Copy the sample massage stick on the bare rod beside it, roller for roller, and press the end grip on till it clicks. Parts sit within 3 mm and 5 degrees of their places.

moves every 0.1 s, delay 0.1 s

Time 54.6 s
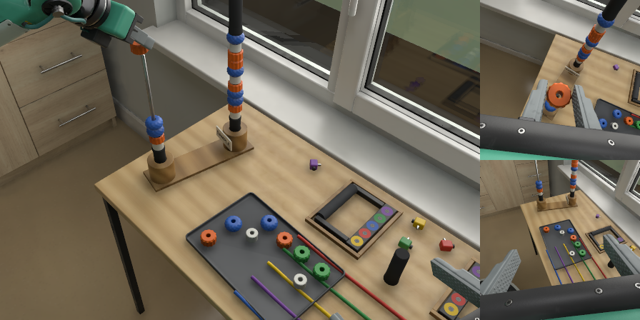C545 R535608313467544583589485543110e567650204 L455615441537574555583500444033e352619410

L499507500
L500511499
L500516499
L500528499
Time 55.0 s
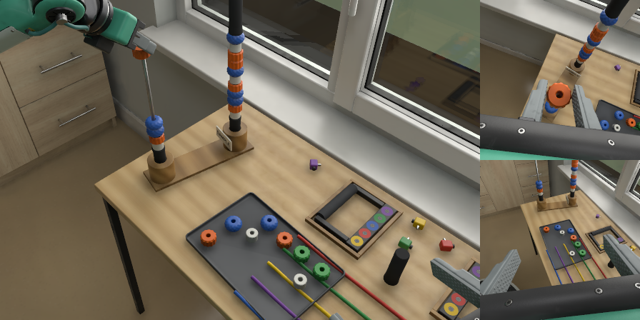C545 R535608312467544583589485543110e567650204 L455619442538574556583500444033e351620409

L500539499
L500548499
L501551499e489511493
L500548499
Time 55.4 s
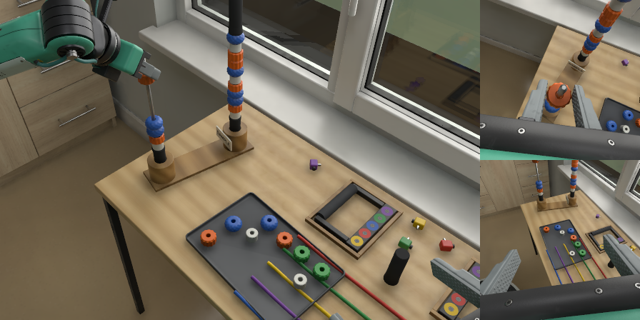C545 R535608312467544583589485543110e567650204 L455635442538574556583500444033e346625407

L500541499500500500500
L500530499
L500519499500500500514
L500508499500500500511
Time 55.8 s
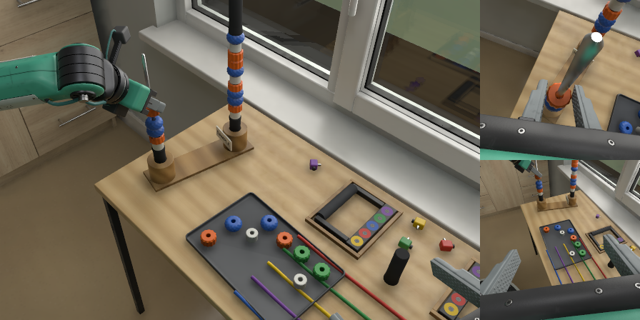C545 R535608312467544583589485543110e568651205 L456654441538574556583500444033e343629404

hold
hold
hold
hold
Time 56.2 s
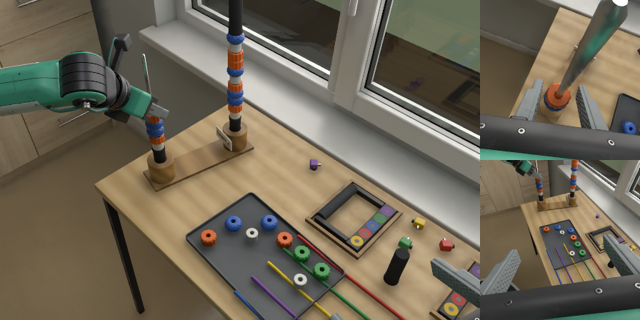C545 R535608312467544583589485543110e567651204 L456656441537574556583500444044e343630404

hold
L495496493
L490493485
L486489474
L486489464500501500490
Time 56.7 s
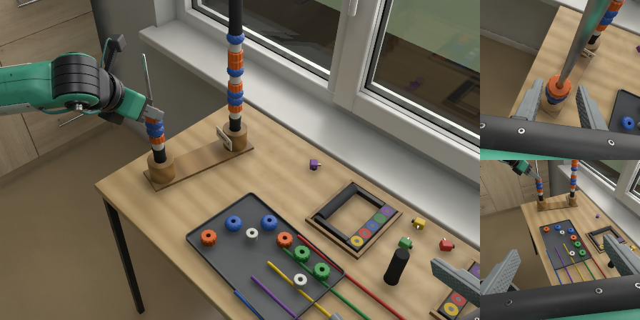C545 R535608312467544583589485543110e567651205 L453654437537574556583500444044e341628403

L503498459499504501500
L523508458498506502500
L537515462498506503500e542521516
L541517467498506502500e547523514
